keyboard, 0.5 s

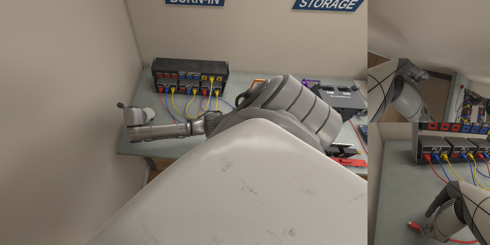R -223 711 451, -39 91 10, 63 19 75, 7, tips 16 34 134, 17 68 136, 7 47 81, -11 44 71. L -267 700 -127, 40 -15 90, 56 -74 -38, 104, tips 9 10 133, 25 -112 135, 6 -113 135, -11 -113 131. Base. Head -47 59. Camera 751, 0 85 52, 100 0 0

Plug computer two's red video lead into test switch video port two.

R> a4 f2 s13 i13 e1 l1 x1
